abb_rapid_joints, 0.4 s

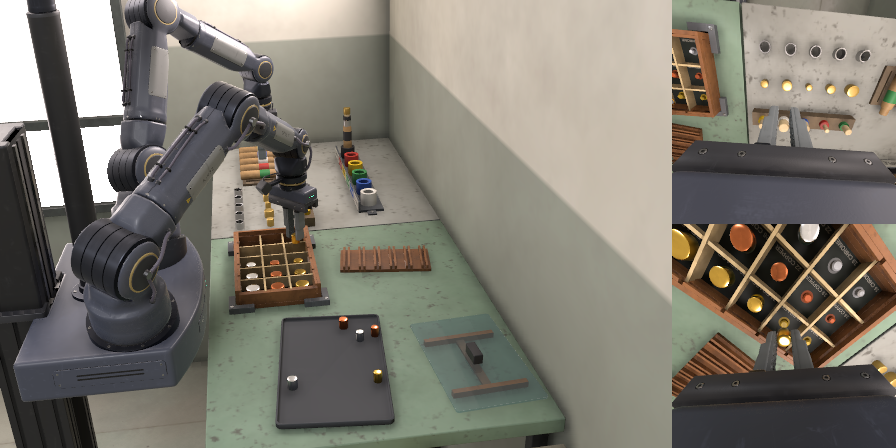R joints -53 75 2 61 -16 61 19, 382 260 75, 0 0 -100, -71 71 0, 18. L joints 43 11 0 97 -17 58 -36, 323 518 185, 0 0 -100, 0 100 0, 14. Torso joints 577. Base. Camera 291 -1314 840, 11 90 -43, 99 -13 -3
T_ROB_R: MoveAbsJ [-52.7,74.9,2.4,61.3,-16.1,60.9,18.5], vmax, fine, tool0;
T_ROB_R: g_MoveTo 18.0;
T_ROB_L: MoveAbsJ [43.3,11.2,-0.3,97.4,-17.0,58.2,-36.2], vmax, fine, tool0;
T_ROB_L: g_MoveTo 14.2;
Set_torso [576.7];
Set_base [0.0,0.0,0.0];

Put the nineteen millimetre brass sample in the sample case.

T_ROB_R: MoveAbsJ [-52.4,76.8,2.1,61.3,-16.3,59.0,18.6], vmax, fine, tool0;
T_ROB_R: g_MoveTo 0.0;
Set_base [-0.1,0.1,0.0];
